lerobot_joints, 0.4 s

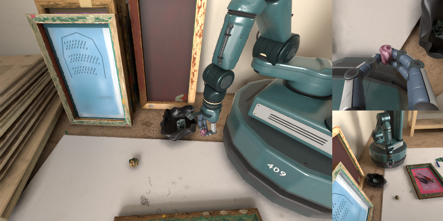R joints -21 -57 33 136 1 10 95, 239 277 175, -1 1 -100, 95 -32 -1, 8, tips 0 -16 122, 10 7 124, -10 7 123. Torso joints 21. Camera 42 639 622, 57 -49 -66, -66 -75 -1
{"j1.pos": -20.9, "j2.pos": -57.0, "j3.pos": 33.2, "j4.pos": 136.4, "j5.pos": 1.2, "j6.pos": 10.1, "j7.pos": 95.3, "grip.pos": 8, "thumb_x.pos": 0.0, "thumb_y.pos": -15.5, "thumb_z.pos": 122.1, "index_x.pos": 9.7, "index_y.pos": 7.0, "index_z.pos": 123.5, "middle_x.pos": -9.7, "middle_y.pos": 6.8, "middle_z.pos": 123.4, "t1.pos": 21.5}

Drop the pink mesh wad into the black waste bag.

{"j1.pos": -11.8, "j2.pos": -47.4, "j3.pos": 41.0, "j4.pos": 125.8, "j5.pos": -0.3, "j6.pos": 13.1, "j7.pos": 78.8, "grip.pos": 7, "thumb_x.pos": 0.0, "thumb_y.pos": -15.4, "thumb_z.pos": 121.6, "index_x.pos": 9.7, "index_y.pos": 6.1, "index_z.pos": 122.9, "middle_x.pos": -9.7, "middle_y.pos": 6.3, "middle_z.pos": 123.3, "t1.pos": 21.3}
